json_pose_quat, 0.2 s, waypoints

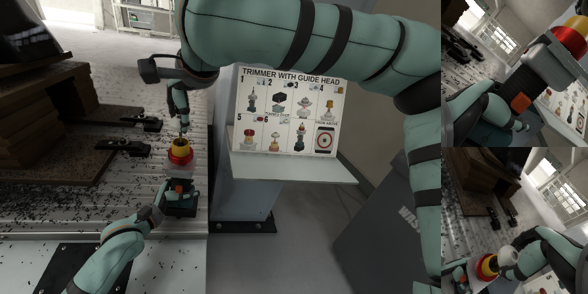R 562 -105 306, 2 0 -100, 100 9 2, 39, tips 13 12 104, 18 64 105, 3 64 105. L 561 -137 98, 0 -100 0, -100 0 1, 21, tips 10 -11 107, 21 -48 99, 4 -41 98. Base. Head -24 20. Camera 243 -39 483, 71 -38 -59, -39 -91 12
{"right": {"position": [0.562, -0.105, 0.306], "rotation": [0.007, 0.673, 0.739, 0.004], "gripper": 0.039, "thumb": [0.013, 0.012, 0.104], "index": [0.018, 0.064, 0.105], "middle": [0.003, 0.064, 0.105]}, "left": {"position": [0.561, -0.137, 0.098], "rotation": [0.503, 0.501, -0.499, 0.497], "gripper": 0.021, "thumb": [0.010, -0.011, 0.107], "index": [0.021, -0.048, 0.099], "middle": [0.004, -0.041, 0.098]}, "base": [0.000, 0.000, 0.000], "head": [-0.419, 0.349]}

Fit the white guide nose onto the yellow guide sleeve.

{"right": {"position": [0.561, -0.105, 0.291], "gripper": 0.024, "thumb": [0.015, 0.047, 0.093], "index": [0.017, 0.041, 0.098], "middle": [0.004, 0.050, 0.101]}, "left": {"position": [0.560, -0.137, 0.099], "rotation": [0.501, 0.499, -0.501, 0.499], "gripper": 0.006, "thumb": [0.011, -0.029, 0.106], "index": [0.017, -0.035, 0.094], "middle": [0.004, -0.032, 0.092]}}
